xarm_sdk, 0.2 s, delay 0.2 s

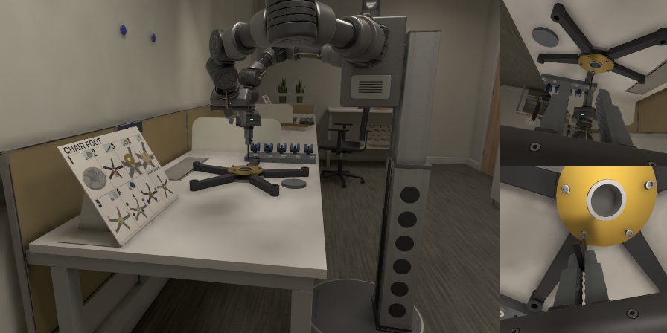R 527 -200 154, 0 1 -100, 66 75 0, 5. L 450 267 306, 0 -71 -71, 100 0 0, 30. Base. Camera 142 1365 429, 23 -94 -24, -97 -24 0
right.set_servo_cartesian([526.9, -199.9, 153.8, 179.9, -0.4, 138.6])
right.set_gripper_position(40)
left.set_servo_cartesian([449.9, 267.0, 305.8, -179.8, 45.1, 90.1])
left.set_gripper_position(229)
base.move(0.0, 0.0, 0.0)

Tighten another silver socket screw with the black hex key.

right.set_servo_cartesian([525.9, -199.3, 135.5, 179.9, -0.4, 137.6])
right.set_gripper_position(0)
left.set_servo_cartesian([449.8, 266.8, 305.7, -179.9, 45.0, 90.1])
